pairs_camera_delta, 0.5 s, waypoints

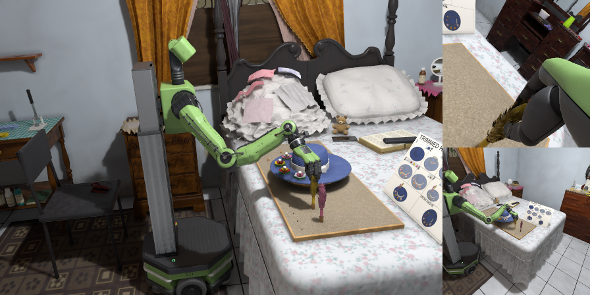R 372 124 1581, 15 96 22, 45 13 -88, 8, tips 15 30 124, 15 63 125, 7 44 71, -10 40 63. Base. Camera 872, -7 -93 -36

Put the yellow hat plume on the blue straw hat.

position x=-2 y=-94 z=-16 rotation rx=-0.4 ry=-3.9 rz=-1.6 grip=-8 thumb thumb_x=+1 thumb_y=+9 thumb_z=-1 index index_x=+1 index_y=-9 index_z=-1 middle middle_x=+0 middle_y=+0 middle_z=-5 ring ring_x=+0 ring_y=+1 ring_z=-5 | base forward=+0 left=+0 turn_left=+0.0
